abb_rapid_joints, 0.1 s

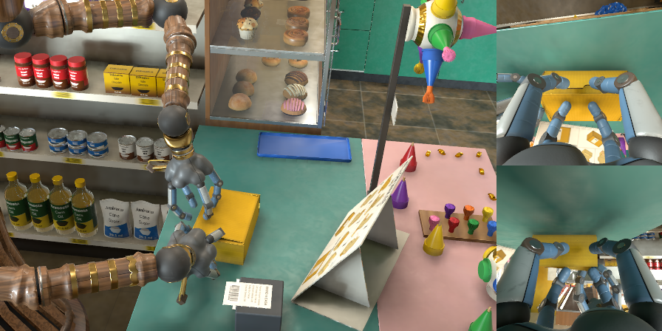R joints 24 54 -80 70 106 -61 -119, 708 138 65, -16 81 -56, -77 25 59, 60, tips 0 -40 179, 39 0 179, 0 40 179, -40 0 179. L joints 52 91 -113 116 66 -67 38, 647 250 97, 23 5 -97, -81 56 -16, 57, tips 0 40 179, 38 0 178, 1 -37 178, -40 1 179. Torso joints 340. Base. Camera 1255 -924 1140, -31 77 -56, 92 39 3
T_ROB_R: MoveAbsJ [24.0,53.9,-80.0,69.6,106.1,-60.7,-119.4], vmax, fine, tool0;
T_ROB_R: g_MoveTo 59.9;
T_ROB_R: Set_thumb [0.0,-39.7,178.6];
T_ROB_R: Set_index [39.4,0.1,178.7];
T_ROB_R: Set_middle [0.0,39.8,178.8];
T_ROB_R: Set_ring [-39.7,-0.2,178.6];
T_ROB_L: MoveAbsJ [51.9,90.7,-113.0,116.3,65.6,-66.8,37.6], vmax, fine, tool0;
T_ROB_L: g_MoveTo 57.3;
T_ROB_L: Set_thumb [0.0,39.7,178.8];
T_ROB_L: Set_index [38.5,-0.4,178.2];
T_ROB_L: Set_middle [0.7,-37.2,177.9];
T_ROB_L: Set_ring [-39.7,0.5,178.7];
Set_torso [340.4];
Set_base [0.0,0.0,0.0];

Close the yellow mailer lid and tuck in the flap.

T_ROB_R: MoveAbsJ [23.7,54.1,-80.6,69.4,105.3,-60.4,-118.8], vmax, fine, tool0;
T_ROB_R: g_MoveTo 45.1;
T_ROB_R: Set_thumb [0.0,-38.8,178.8];
T_ROB_R: Set_index [39.6,0.1,178.8];
T_ROB_R: Set_middle [8.1,33.8,176.6];
T_ROB_R: Set_ring [-37.4,-8.4,178.6];
T_ROB_L: MoveAbsJ [49.9,90.1,-111.6,109.0,78.7,-68.7,27.9], vmax, fine, tool0;
T_ROB_L: g_MoveTo 57.1;
T_ROB_L: Set_index [39.6,-0.2,179.2];
T_ROB_L: Set_middle [1.1,-37.8,177.9];
T_ROB_L: Set_ring [-39.2,0.9,178.5];
